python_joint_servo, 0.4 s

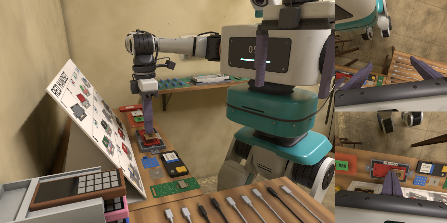R joints 97 44 -90 108 -84 93 -93, 432 -177 46, 0 0 -100, 38 92 0, 1. L joints 133 48 -91 122 131 -101 77, 293 179 219, 0 0 -100, 0 100 0, 128. Torso joints 285. Base. Camera 819 423 358, -58 -74 -34, -78 62 -4
right.servo_j([1.695, 0.761, -1.577, 1.888, -1.459, 1.615, -1.618])
right.gripper.move(0.001)
left.servo_j([2.324, 0.846, -1.595, 2.121, 2.287, -1.756, 1.338])
left.gripper.move(0.128)
torso.move(0.285)
base.move(0.000, 0.000, 0.000)

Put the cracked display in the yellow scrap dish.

right.servo_j([1.695, 0.811, -1.573, 1.912, -1.458, 1.622, -1.644])
right.gripper.move(0.000)
left.servo_j([2.325, 0.844, -1.594, 2.121, 2.288, -1.755, 1.339])
